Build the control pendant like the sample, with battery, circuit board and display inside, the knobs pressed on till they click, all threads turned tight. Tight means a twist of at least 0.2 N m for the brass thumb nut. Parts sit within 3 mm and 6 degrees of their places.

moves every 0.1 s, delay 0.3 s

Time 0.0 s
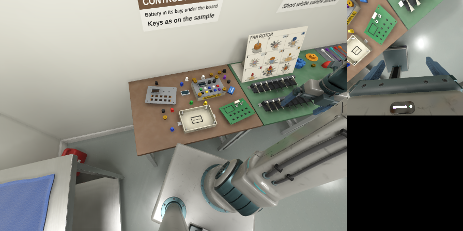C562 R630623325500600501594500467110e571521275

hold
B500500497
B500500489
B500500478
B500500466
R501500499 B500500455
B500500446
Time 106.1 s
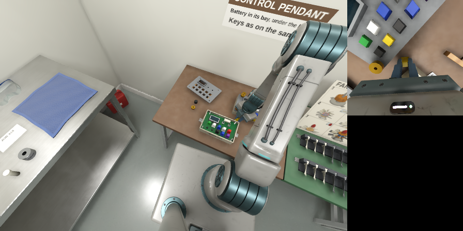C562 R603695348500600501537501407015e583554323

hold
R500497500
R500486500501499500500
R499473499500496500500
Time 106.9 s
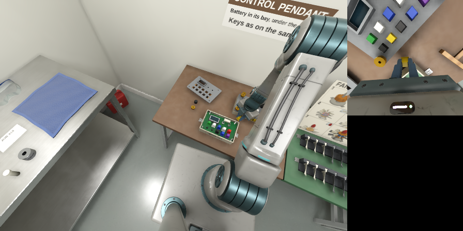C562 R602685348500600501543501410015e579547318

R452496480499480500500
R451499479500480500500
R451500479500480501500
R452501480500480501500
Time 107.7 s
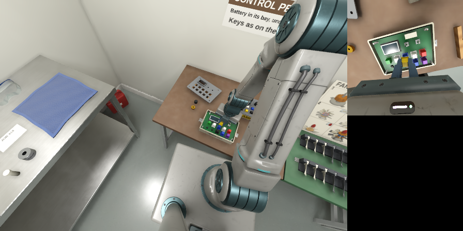C562 R566678333500600502585500447015e560535309

R496516498
R499512500
R500506500
hold
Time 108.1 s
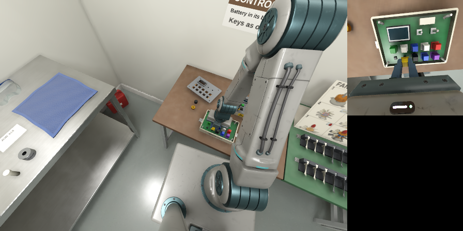C562 R559685330500600500590501456015e558539316

hold
R501500500
R501502500
R501503500
R500504500
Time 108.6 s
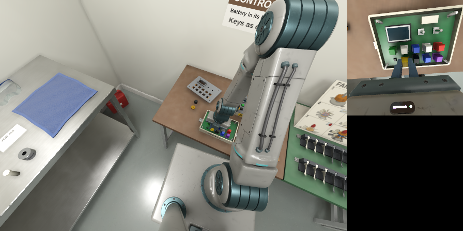C562 R560686330500600501590501456015e559541317

R500505500
R500506500
R500506500
R500504500
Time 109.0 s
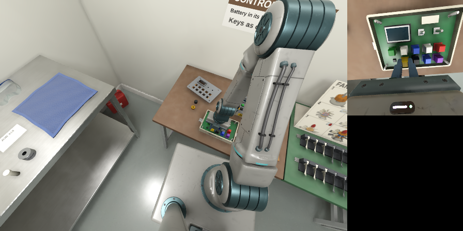C562 R560688330500600501590501456015e559542319

R500500500
hold
hold
hold
hold
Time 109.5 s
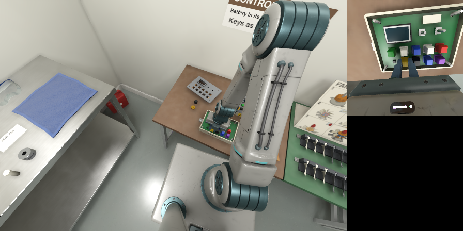C562 R560689330500600501590501456015e559543320

hold
R500500500500500500510
R500500500500500500505
hold
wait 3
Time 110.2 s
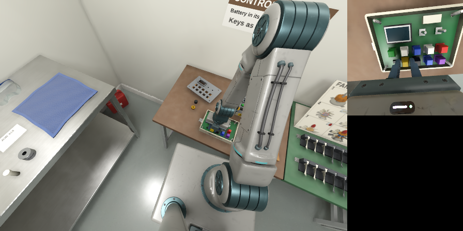C562 R560689330500600501590501456020e559543320

R501487500
R505475502
R519470507
R535475512
R547485517
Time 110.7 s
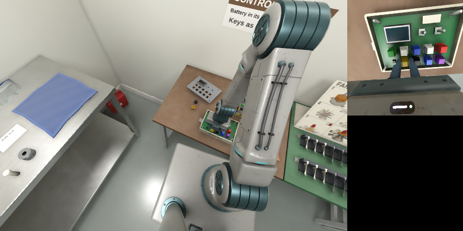C562 R560686330500600501590501456020e559539315

R552494519
R553499520
R553500520
R553501520
